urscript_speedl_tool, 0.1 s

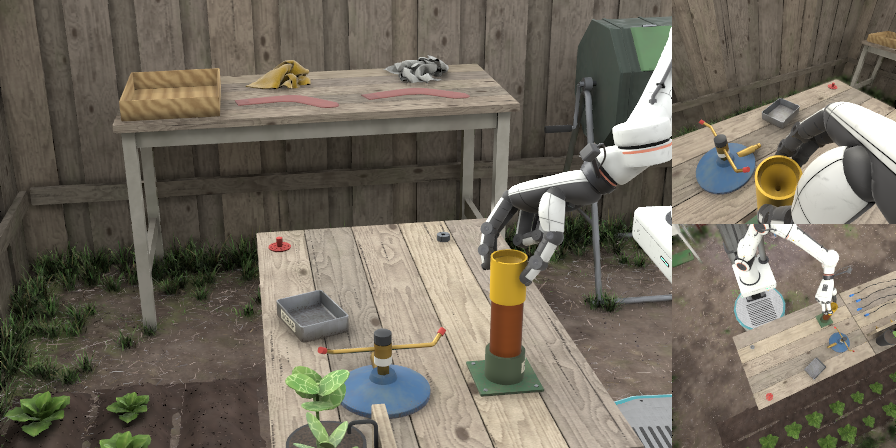R 271 679 1450, -38 86 -33, -67 -1 74, 50, tips 24 30 176, 35 101 178, 8 101 177, -14 61 79, -31 60 72. Base. Camera 890, -1 38 93, 100 3 0

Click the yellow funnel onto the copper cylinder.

speedl(in_tool([0.032, 0.002, -0.050, 0.00, 0.00, 0.00]), a=5)
rq_move(188)
set_thumb([0.000, 0.000, 0.000])
set_index([0.000, 0.000, 0.000])
set_middle([0.000, 0.000, 0.000])
set_ring([0.000, 0.000, 0.000])
set_little([0.000, 0.000, 0.000])
set_base([0.000, 0.000, 0.00])
